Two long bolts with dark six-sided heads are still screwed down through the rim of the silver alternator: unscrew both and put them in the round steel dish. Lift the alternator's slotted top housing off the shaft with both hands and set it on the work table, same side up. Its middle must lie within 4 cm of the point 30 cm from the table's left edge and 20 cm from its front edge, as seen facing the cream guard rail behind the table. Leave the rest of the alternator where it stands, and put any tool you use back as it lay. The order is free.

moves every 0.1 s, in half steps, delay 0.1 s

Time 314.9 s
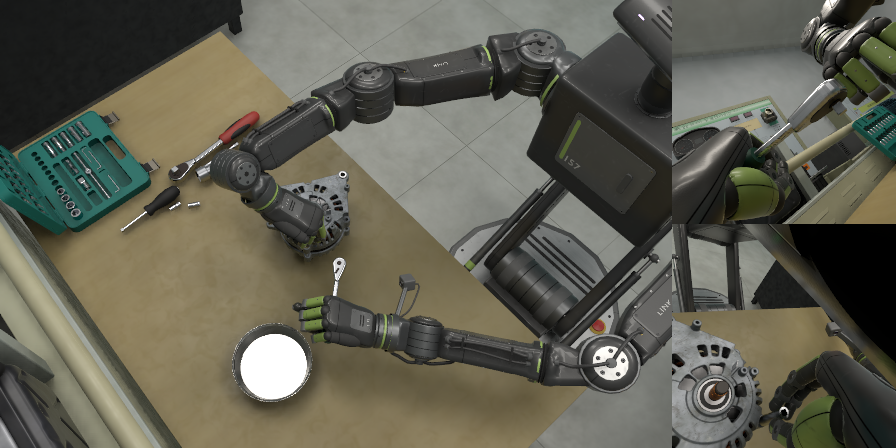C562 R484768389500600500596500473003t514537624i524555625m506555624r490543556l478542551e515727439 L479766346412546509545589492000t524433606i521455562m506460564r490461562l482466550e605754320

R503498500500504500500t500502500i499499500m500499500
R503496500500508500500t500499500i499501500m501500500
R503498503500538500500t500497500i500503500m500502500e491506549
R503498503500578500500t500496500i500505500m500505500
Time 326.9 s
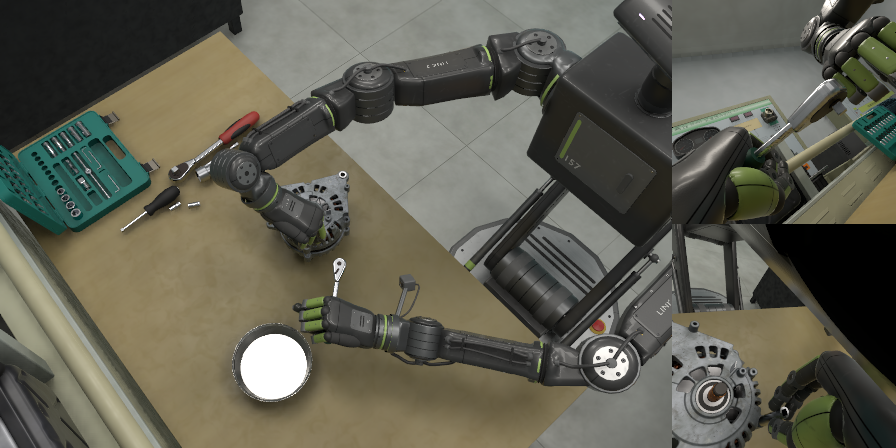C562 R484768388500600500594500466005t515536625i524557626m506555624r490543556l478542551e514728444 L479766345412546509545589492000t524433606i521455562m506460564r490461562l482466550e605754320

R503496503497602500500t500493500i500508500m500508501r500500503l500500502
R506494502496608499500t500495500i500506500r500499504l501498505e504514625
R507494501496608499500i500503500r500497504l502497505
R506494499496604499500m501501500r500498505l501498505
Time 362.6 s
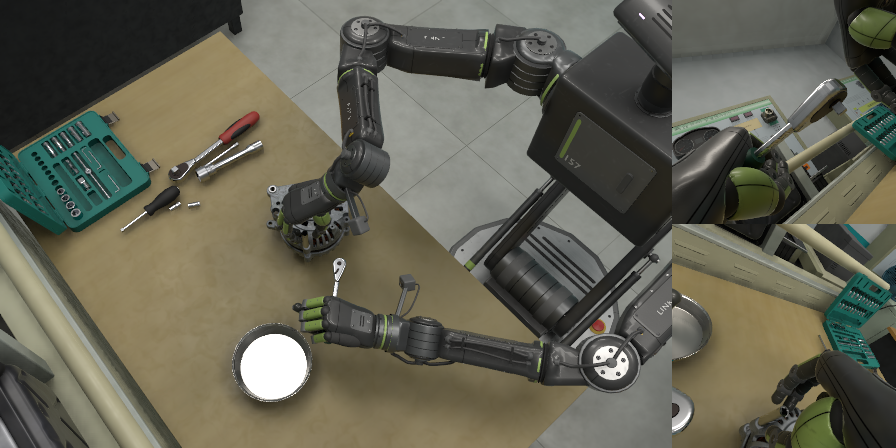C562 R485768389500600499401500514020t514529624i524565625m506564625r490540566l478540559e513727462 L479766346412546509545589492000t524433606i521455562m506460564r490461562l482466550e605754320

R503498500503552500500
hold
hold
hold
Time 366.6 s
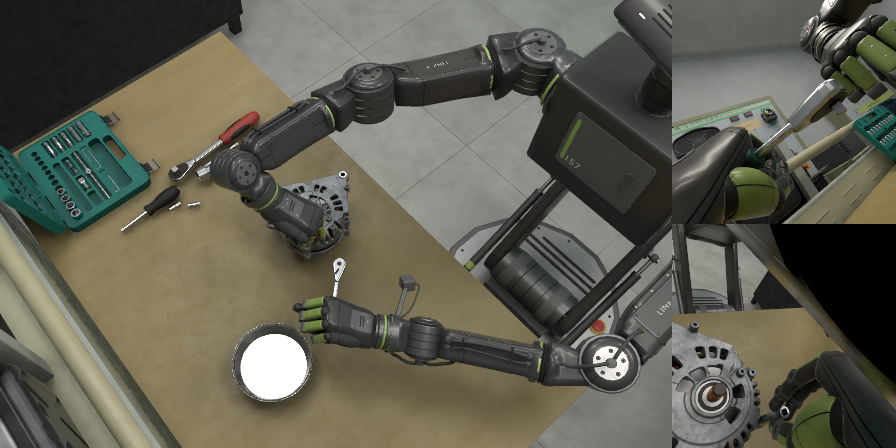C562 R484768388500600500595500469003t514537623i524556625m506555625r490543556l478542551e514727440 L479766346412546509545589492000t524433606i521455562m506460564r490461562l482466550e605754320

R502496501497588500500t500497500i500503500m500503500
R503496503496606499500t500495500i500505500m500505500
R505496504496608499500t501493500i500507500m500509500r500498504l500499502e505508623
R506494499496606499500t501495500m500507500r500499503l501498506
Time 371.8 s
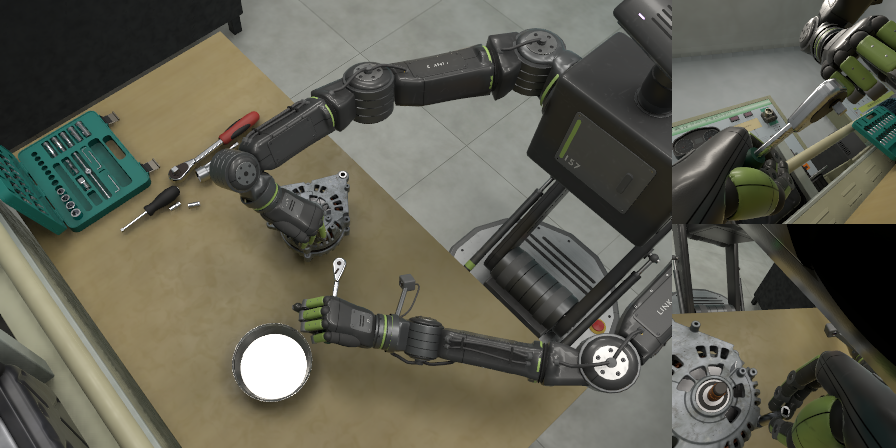C562 R484768389500600500596500473003t515537624i524556625m506556624r490541559l478541553e515727439 L479766346412546509545589492000t524433606i521455562m506460564r490461562l482466550e605754320

R504496501t500502500i500499500l500500501
R504496501500506500500t500501500m500501500l499500500
R504496501500528500500t500498500i500502500m500502500r499500499l500500499
R503496500500566500500t500496500i500504500m500504500e489512584
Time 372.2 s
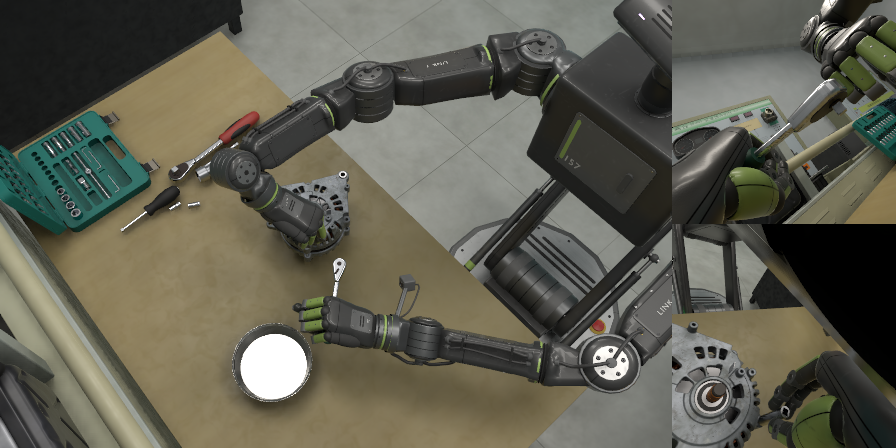C562 R484768388500600500593500464005t515537624i524557626m506557625r490542559l478541554e514727442 L479766345412546509545589492000t524433606i521455562m506460564r490461562l482466550e605754320

R503496503497596500500t500493500i500508500m500507500r500499501l501500501
R505496504496606499500t500494500i500507500m500507500r500499504l500500503
R504494501496606499500m500504500r500499504
R506494499496606499500i499501500r500500504l500500503e514496599
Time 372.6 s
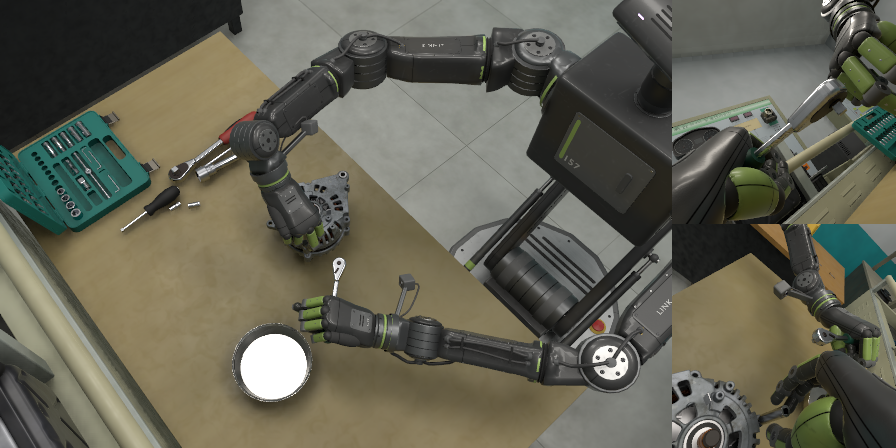C562 R484768389500600501546501411019t515530624i524565625m506564625r490540562l478541556e514731467 L479766346412546509545589492000t524433606i521455562m506460564r490461562l482466550e605754320

R507494498496602499500r500500502
R507494498496596499500r500500502
R506496499497590500500r500500502l500500501
R506496499497588500500
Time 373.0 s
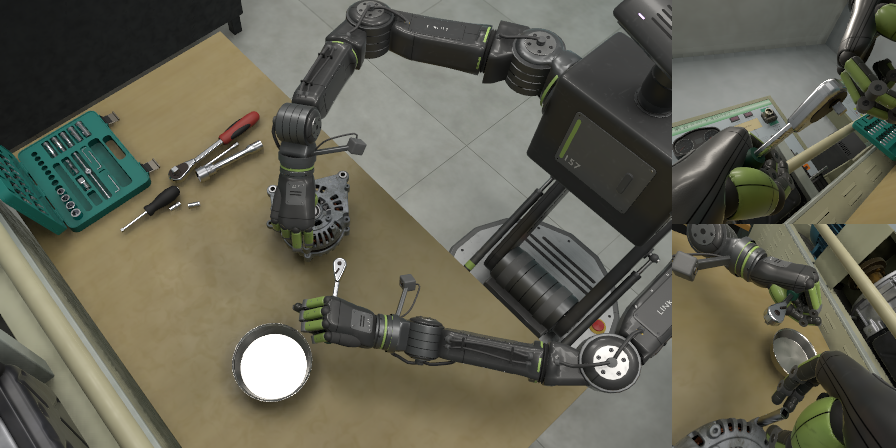C562 R485768389500600501475501403020t515530624i523564626m506564625r490540565l478540558e517728481 L479766346412546509545589492000t524433606i521455562m506460564r490461562l482466550e605754320

R504496498496590499500
R504496498497592497500l501499501
R504496498498598499500
R504498498498602499500
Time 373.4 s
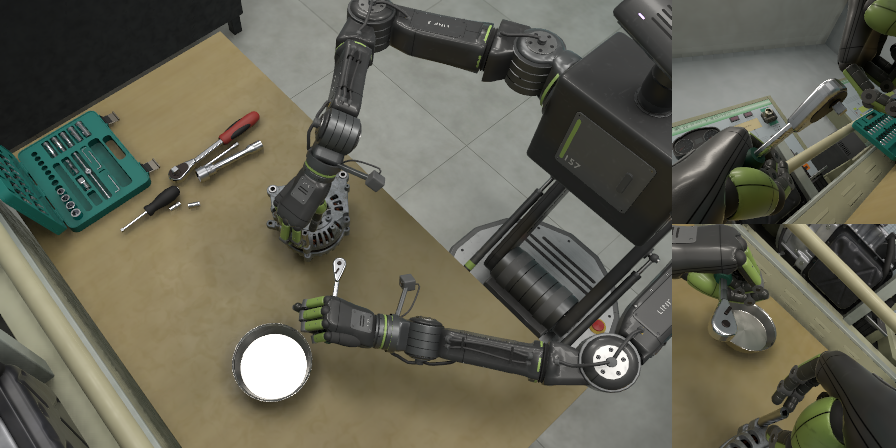C562 R485768389500600500419500441020t515530624i523564626m506564625r490540566l479540559e517727479 L479766346412546509545589492000t524433606i521455562m506460564r490461562l482466550e605754320

R503498497498606499500
R501498498500608497500
R501498498501608498500e487494399
R503498500501588498500
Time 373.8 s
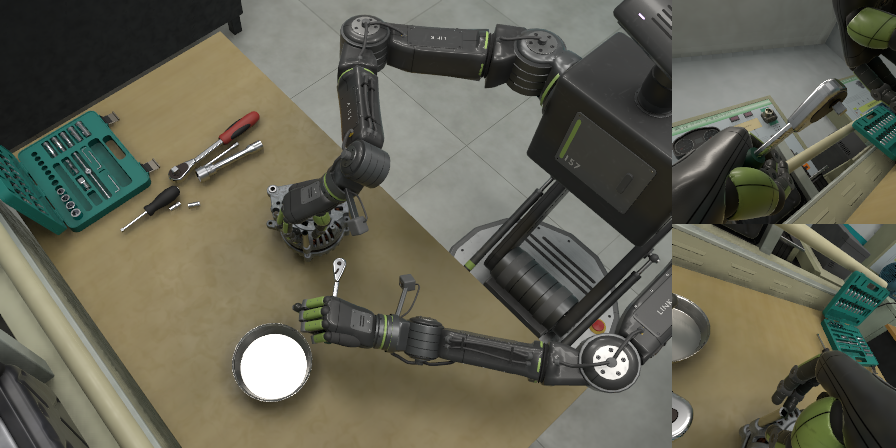C562 R485768389500600499401500515020t515530624i523564626m506564625r490540566l479540559e513726462 L479766346412546509545589492000t524433606i521455562m506460564r490461562l482466550e605754320

R504498501503548500500
hold
hold
R503498500500500500500
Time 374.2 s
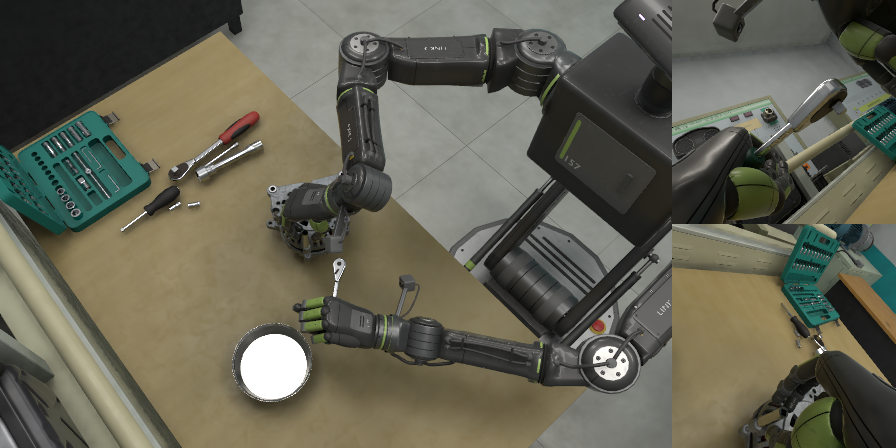C562 R485768389500600500407500536020t515530624i523564626m506564625r490540566l479540559e513726456 L479766346412546509545589492000t524433606i521455562m506460564r490461562l482466550e605754320

hold
hold
Rt500504500i500495500m500496500
hold
Ri500494500m500496501
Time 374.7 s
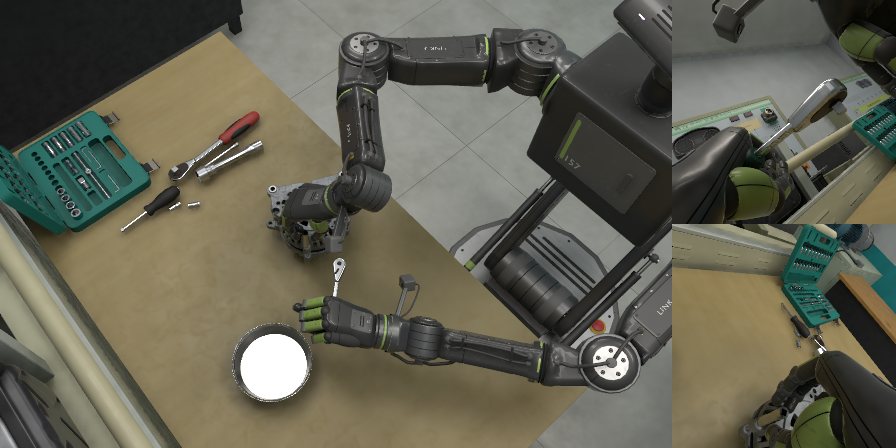C562 R485768389500600500407500536014t515532624i523561626m506561625r490540566l479540559e513726456 L479766346412546509545589492000t524433606i521455562m506460564r490461562l482466550e605754320

Rt500504500i500495499m500496500
Ri500497500m500496500
Rt500502500i500499500m500499500
Rt501503499i500497499m500498499
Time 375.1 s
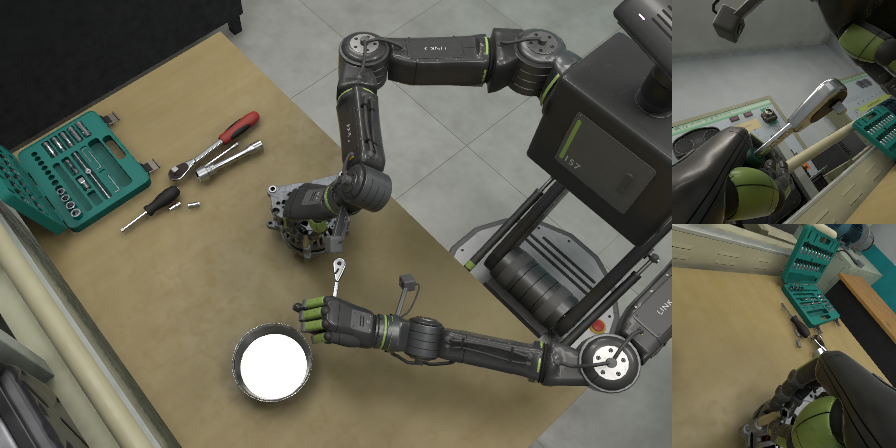C562 R485768389500600500407500536007t515535624i524557626m506557625r490540566l479540559e513726456 L479766346412546509545589492000t524433606i521455562m506460564r490461562l482466550e605754320

Rt501505499m500498499r500500497l500500498
R503496500500480500500t501503499
R503496500500438500500t500503499r500500497l500500497
R503496503502404501500t500504499i499497500m500498500r500500497e509496587
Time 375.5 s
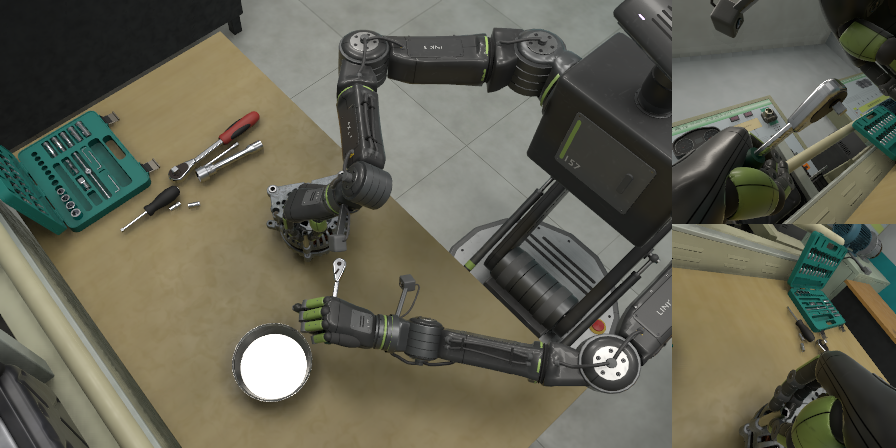C562 R485768389500600500401500516004t515537624i524556625m506556625r490540563l478540557e513726461 L479766345412546509545589492000t524433606i521455562m506460564r490461562l482466550e605754320

R503496503500392503500i499497499l501501498
R504494501500392503500t500506498i499495499m500498499r500500497l501501498
R504496501502396501500t499507498i499495498m500498499l501501498
R503496500502400501500t499508497i499495498m500497498r500501497l500500498
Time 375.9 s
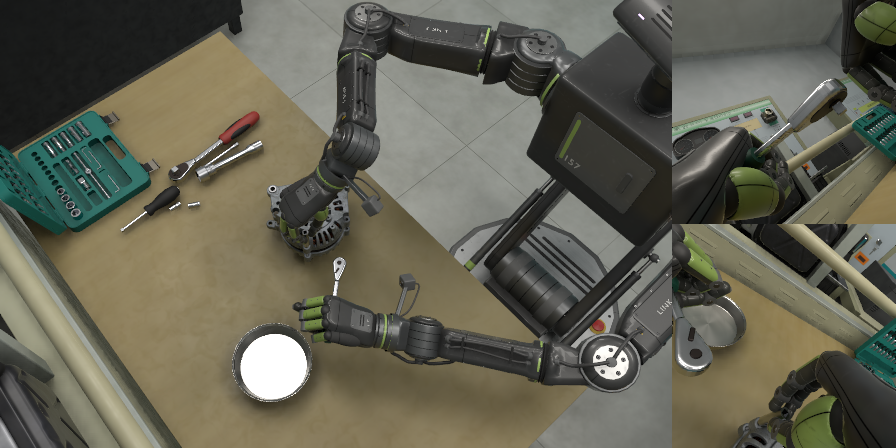C562 R485768389500600501419501442003t516538624i524555625m506555625r490540560l479541554e517727478 L479766346412546509545589492000t524433606i521455562m506460564r490461562l482466550e605754320

R500496500499406502500i499495498l500500498
R500496500499408502500t501508497m500496498r500501498l500500498
R500498500499412502500r500501498l500501498
R500498500500414500500e492508475
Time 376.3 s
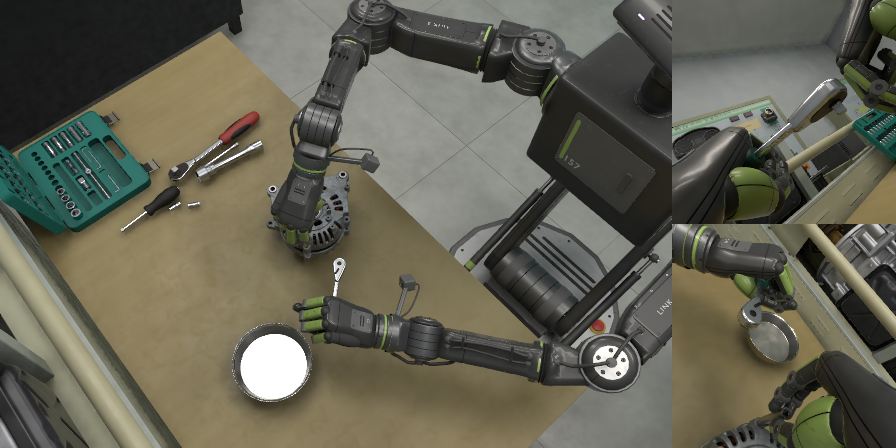C562 R485768389500600500474500403002t514538623i524554625m506556625r490541557l478541552e517729481 L479766346412546509545589492000t524433606i521455562m506460564r490461562l482466550e605754320

R500498500502410501500
R500498500502404501500r499501499
R500500500502398501500
R501498498502394501500
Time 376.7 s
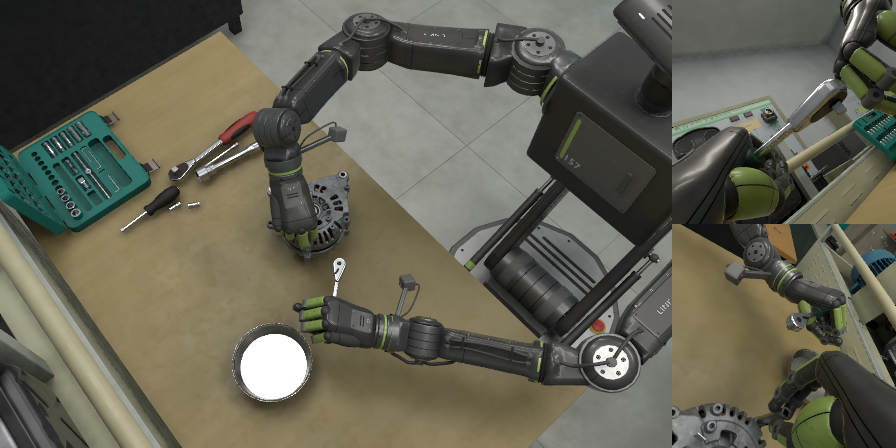C562 R484768389500600500543500410002t515538623i524555625m506555624r490542556l478542551e514731468 L479766346412546509545589492000t524433606i521455562m506460564r490461562l482466550e605754320

R503498500503392503500e490482376
R503498500503390503500
R503498500503402503500
R506498499503444503500
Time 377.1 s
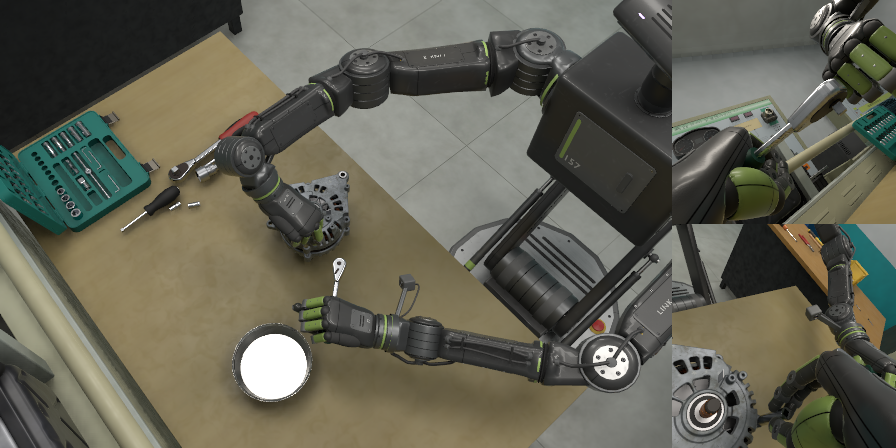C562 R484768388500600499594499465002t515538623i524555625m506555624r490542556l478542551e514727442 L479766345412546509545589492000t524433606i521455562m506460564r490461562l482466550e605754320

R503498503503482503500
Rt501507498r500501500
R503498503t502504499i499498499m500497499
hold
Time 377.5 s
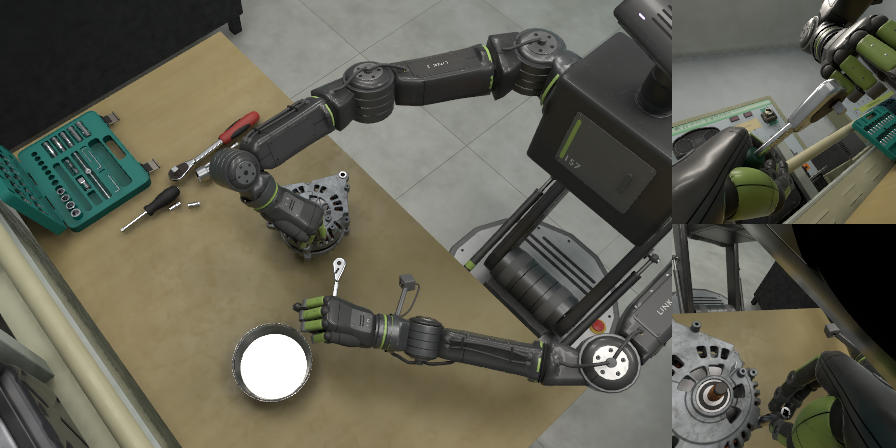C562 R484768389500600499596500473002t515537623i524555625m506555624r490543556l478542551e515726439 L479766346412546509545589492000t524433606i521455562m506460564r490461562l482466550e605754320

Rt501505499
Rm500498499
Rt500504498
R504498501500504500500t500502500i500499500m500499500
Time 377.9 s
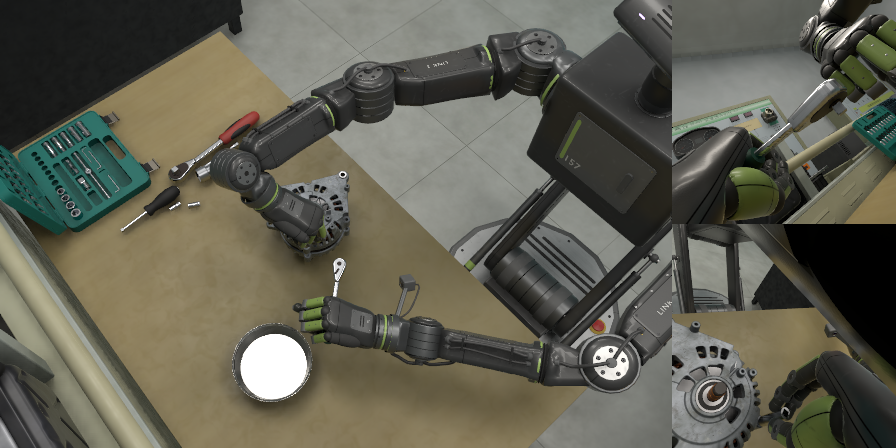C562 R484768389500600500596500473003t515537624i524555625m506555624r490543556l478542551e515726439 L479766346412546509545589492000t524433606i521455562m506460564r490461562l482466550e605754320

R504496501500512500500t500499500i500501500m500501500
R503496500500546500500t500497500i500503500m500503500
R502498501498584499500t500495500i500505500m500505500e488516604
R503496503497604500500t500493500i500508500m500508500r500500503l500499501
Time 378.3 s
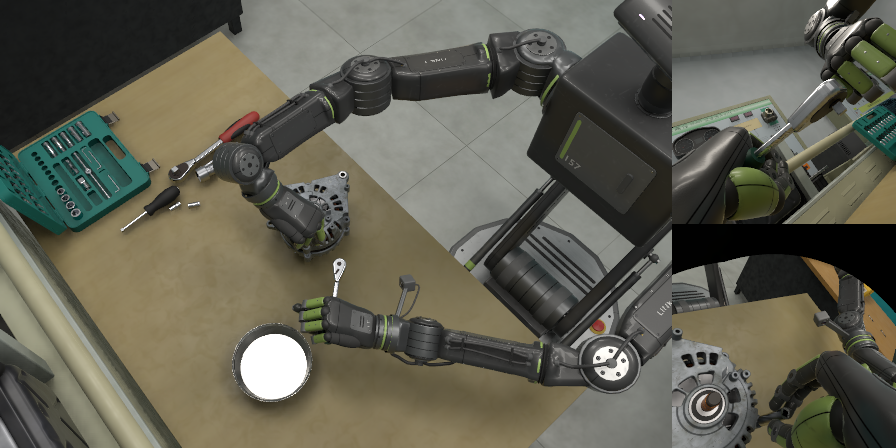C562 R484768388499600501582501443009t515534624i524558625m506558624r490543556l478542551e513729451 L479766345412546509545589492000t524433606i521455562m506460564r490461562l482466550e605754320

R506494502496608499500t500496500r500498506l501498505
R506492499496606499500r500499504l500499504
R506496499496604499500m500501501r500498505l500499503
R507496498496598499500l501498503e517488574
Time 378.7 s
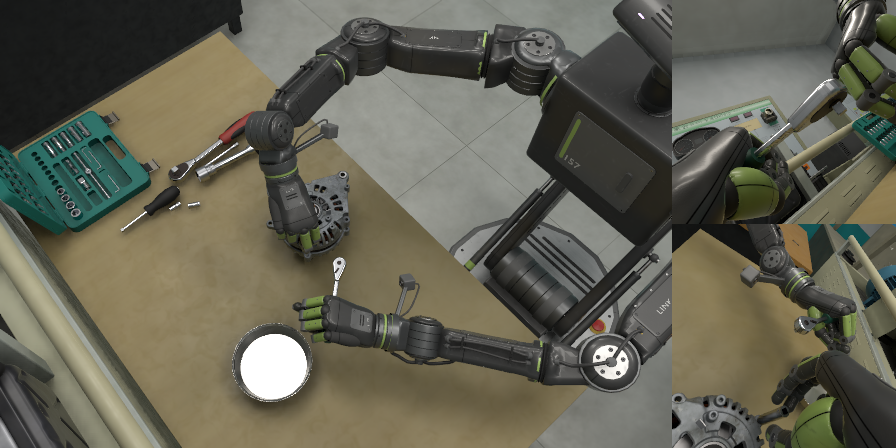C562 R484768389500600501518501402019t515530624i524564625m506564625r490541562l478540555e515730474 L479766346412546509545589492000t524433606i521455562m506460564r490461562l482466550e605754320

R507496498496592499500r500498503
R506494499497590500500t500499501r500500502l501499502
R506496499497588500500r500500502
R506496499497590500500l500501501
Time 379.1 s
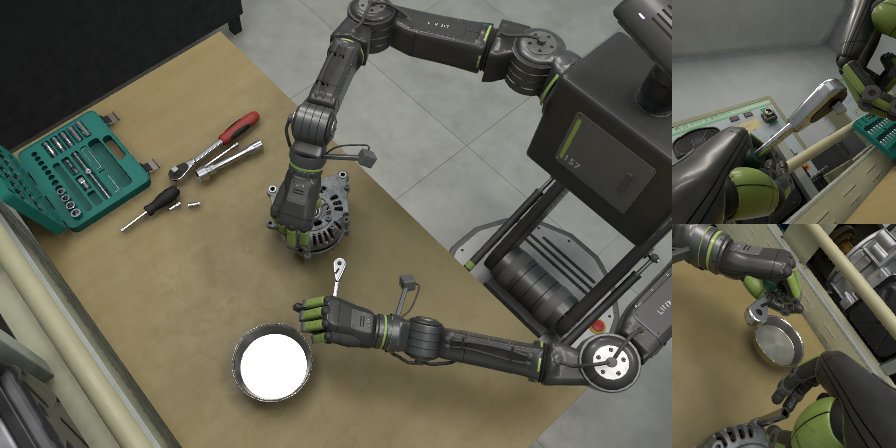C562 R485768389500600501452500412020t515529625i524565625m506564625r490540565l479538558e518727482 L479766346412546509545589492000t524433606i521455562m506460564r490461562l482466550e605754320

R504496498497594497500
R503496497497600497500l500501501
R501498498498606499500
R501498498500606500500
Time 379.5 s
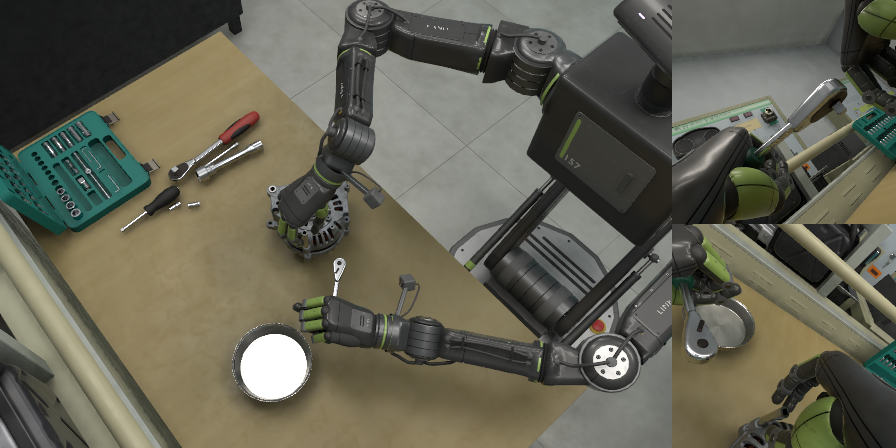C562 R485768389500600499406500467020t515529625i524565625m506564625r490540566l479539559e515726474 L479766346412546509545589492000t524433606i521455562m506460564r490461562l482466550e605754320

R503498500501608498500
R503500500500604497500e490496404
R504500498501568498500
R504496501503528500500
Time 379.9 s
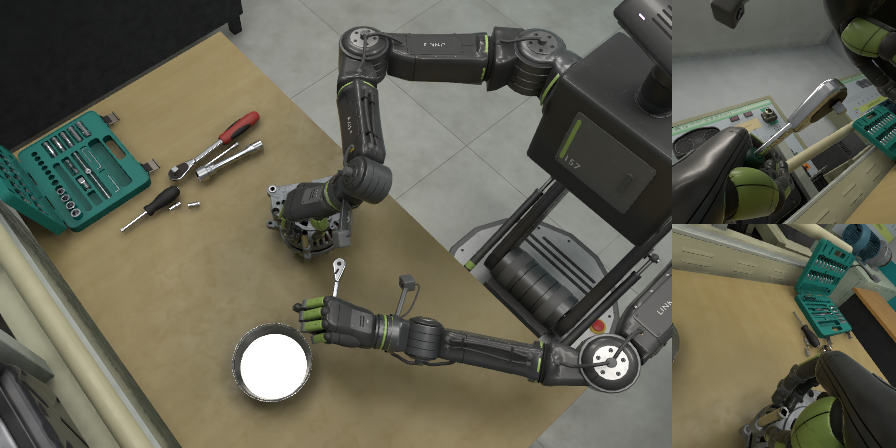C562 R485768389500600499406500533020t515529625i524565625m506564625r490540566l479539559e513726457 L479766345412546509545589492000t524433606i521455562m506460564r490461562l482466550e605754320

R503496503
R504498501500500500500
R504498498
Rt500506500i500497501m500495500
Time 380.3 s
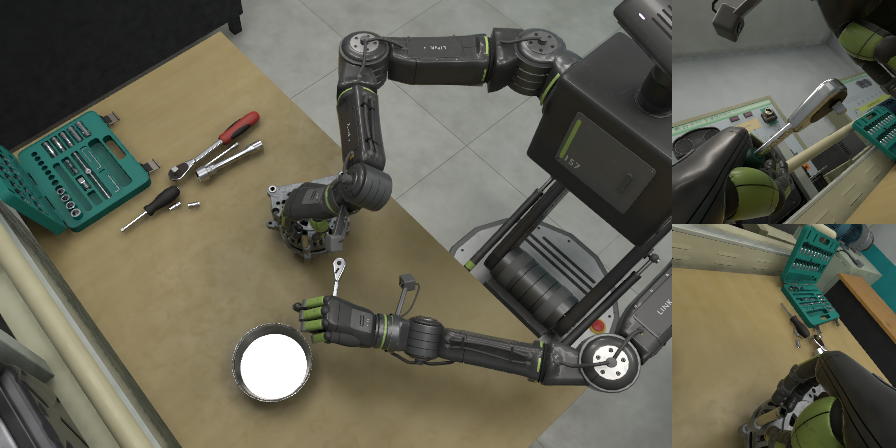C562 R485768389500600500407500536020t515529625i524565625m506564625r490540566l479539559e513726456 L479766346412546509545589492000t524433606i521455562m506460564r490461562l482466550e605754320

hold
Rt500506500i500495500m500495500
Rt500502499i500497499m500499499
Rt500506498i500496499m500497499r500500499
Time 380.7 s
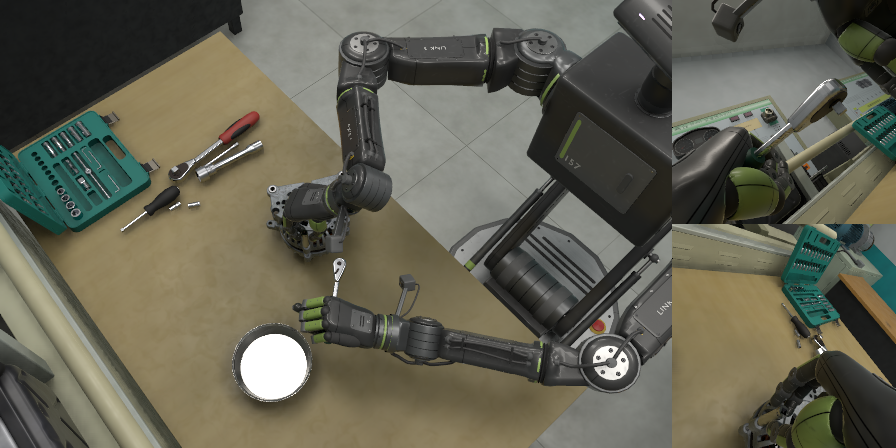C562 R485768389500600500407500536009t515535625i524560625m506559625r490540566l479539559e513726456 L479766346412546509545589492000t524433606i521455562m506460564r490461562l482466550e605754320

Rt500502500i500496500m500497500r500500501
Rt500503500i500499500m500499500r501500500
Rt501506498i499498499m500498499r500500498l500500498
R503498500500496500500t501509496i499498498m500498498r500500497l501500497
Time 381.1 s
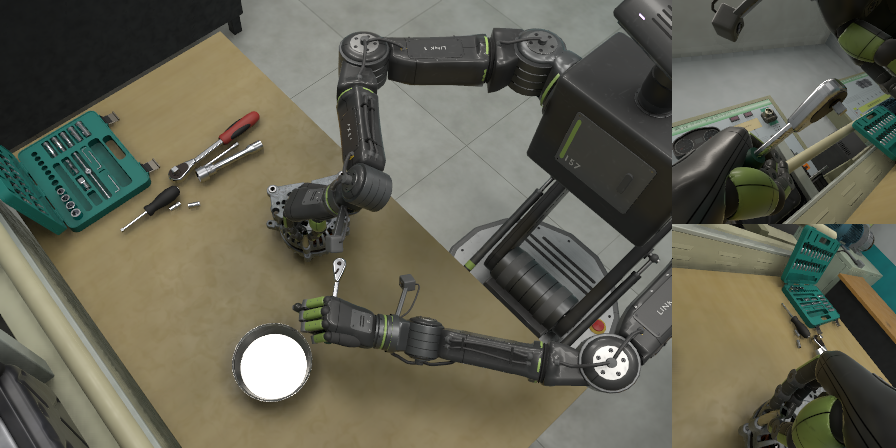C562 R485768389500600500407500536005t515538624i524558625m506557625r490540566l479539559e513726456 L479766346412546509545589492000t524433606i521455562m506460564r490461562l482466550e605754320

R502498501500460500500t501509497i499495498m500496498r500500497
R502496501502418501500t501507498r500500497l501501497
R503496503502396501500t500507498i499494499m500496499r500500497e511502591
R504496501502390501500t499508497r500500497l500500498
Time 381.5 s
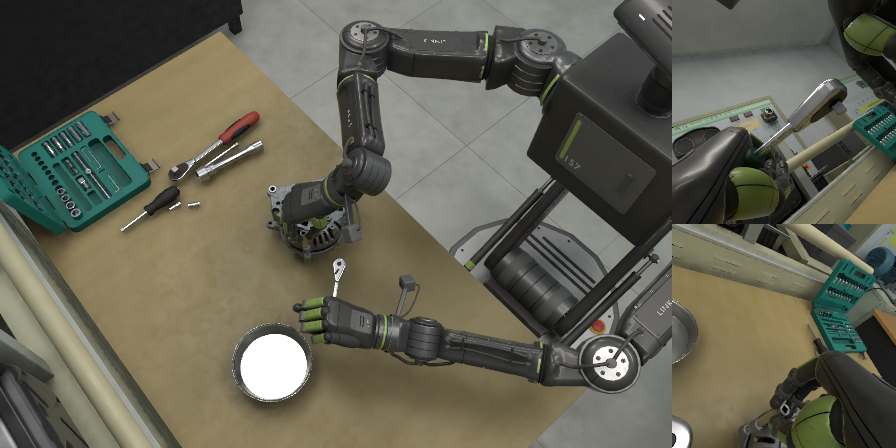C562 R485768389500600501401501487002t516540623i524558625m506556624r490540561l479540555e514726469 L479766346412546509545589492000t524433606i521455562m506460564r490461562l482466550e605754320

R504496501500394503500r500500497l500500498
R503498500500398503500i499494498l500500498
R502496501499402502500r500501497l500501498
R502496501499406502500
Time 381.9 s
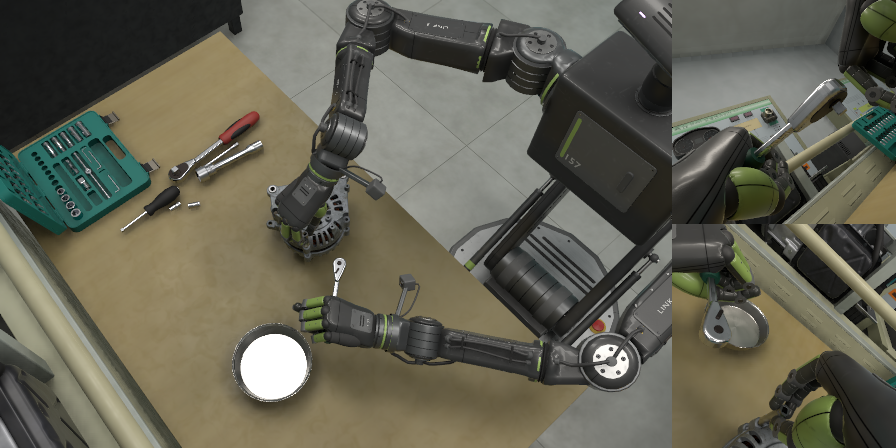C562 R485768389500600501437501422002t514540623i524557625m506556625r490540558l479540552e517728481 L479766346412546509545589492000t524433606i521455562m506460564r490461562l482466550e605753320

R500496500499410502500
R500496500502410501500t501508497i499496498r499501499l500501499
R500498500502410501500
R500498500502406501500e483506442
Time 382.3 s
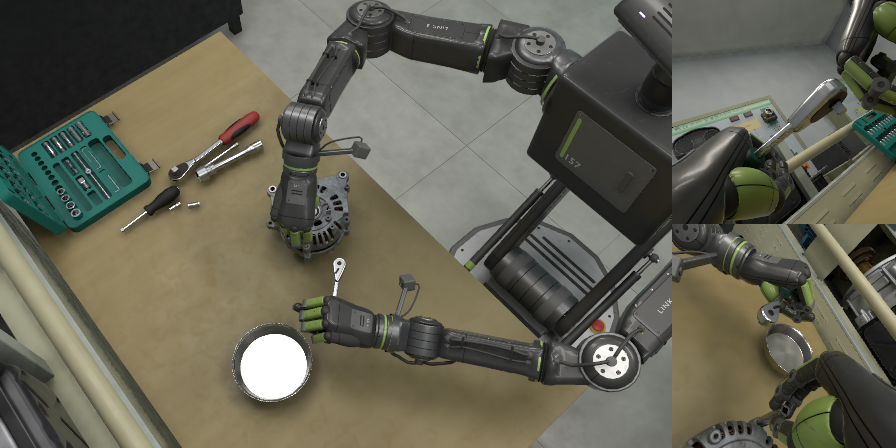C562 R485768389500600501499501400002t515540623i524557625m506556625r490541557l478541551e516730478 L479766346412546509545589492000t524433606i521455562m506460564r490461562l482466550e605753320

R500500500502400501500r500502499
R501498498502394501500
R504498498502392501500
R504500498503390503500
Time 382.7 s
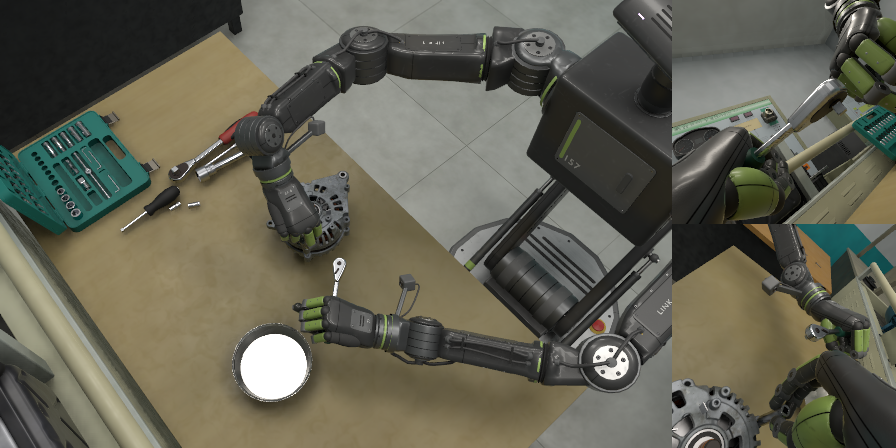C562 R484767389500600499569500428002t515540623i524557625m506556625r490543556l478542551e513730458 L479766346412546509545589492000t524433606i521455562m506460564r490461562l482466550e605754320

R503500500503394503500
R504498501504426501500
R504498501504470501500
hold
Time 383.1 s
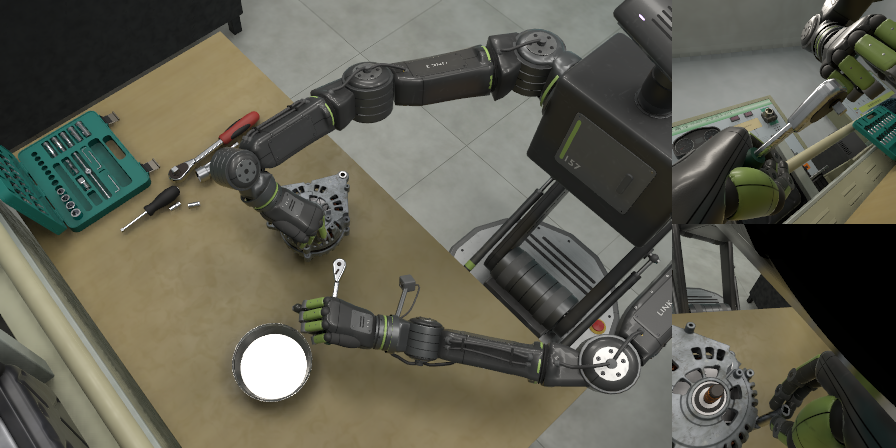C562 R484767388500600499596499473002t514540623i524557625m506557625r490543556l478542551e515727439 L479766345412546509545589492000t524433606i521455562m506460564r490461562l482466550e605754320

R502498504502500501500t502505499i499497500m500497499
hold
Ri499497499
hold
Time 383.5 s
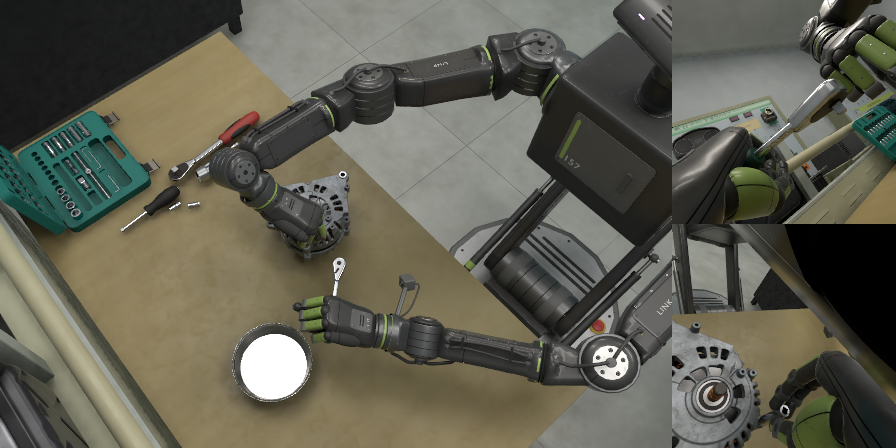C562 R484767389500600500596500473003t515539624i524557625m506556625r490543556l478542551e515727438 L479766346412546509545589492000t524433606i521455562m506460564r490461562l482466550e605754320

R504498501502502501500t500503499i500499499m500499499
R504498501500506500500t499500500i500500501m500501500
R504498501500534500500t499498500i500502500m500503500e492504545
R503498500499574502500t500496500i500504500m500505500
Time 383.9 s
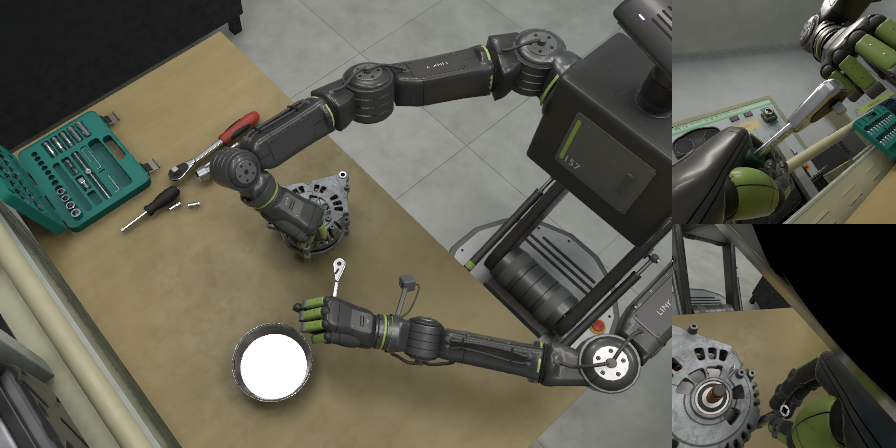C562 R484767388500600500593500463005t515538624i524559626m506557625r490543556l478542551e514727442 L479766345412546509545589492000t524433606i521455562m506460564r490461562l482466550e605754320

R503498503497600500500t500493500i500506499m500507500r500498502l500499501
R505496504496608499500t500493500i500505500r500499504l500499503e502514628
R504494501496608499500r500497504l501497504
R507492498496604499500m500501501r500499506l501499505
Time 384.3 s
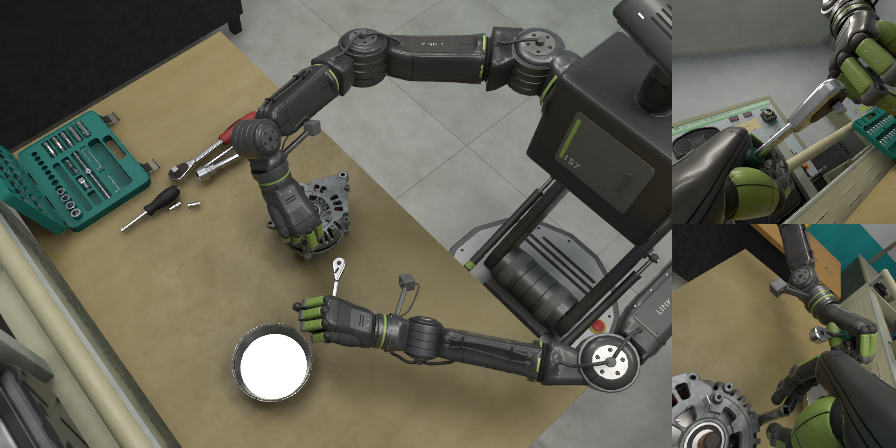C562 R484768389499600501542501409019t515530624i524564625m506564625r490541559l478540554e514730468 L479766346412546509546589492000t524433606i521455562m506460564r490461562l482466550e605754320

R507494498496600499500r500500504
R507494498496594499500r500500504l500500503
R506494499496590499500
R506496499496590499500r500500502l500500502
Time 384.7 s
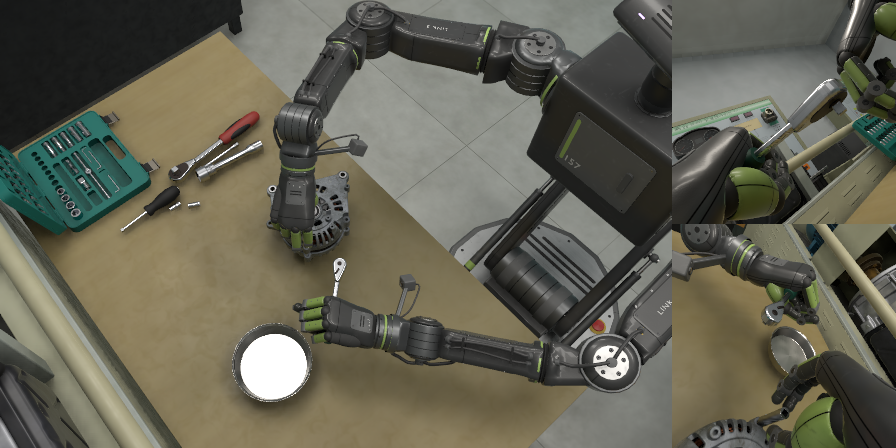C562 R485768389500600501472501404020t515530624i524565625m506565626r490540564l479539558e517729481 L479766346412546509545589492000t524433606i521455562m506460564r490461562l482466550e605754320

R504498498497590500500r500500502
R504496498498592499500r500500501
R504496498498598499500
R504498498498604499500
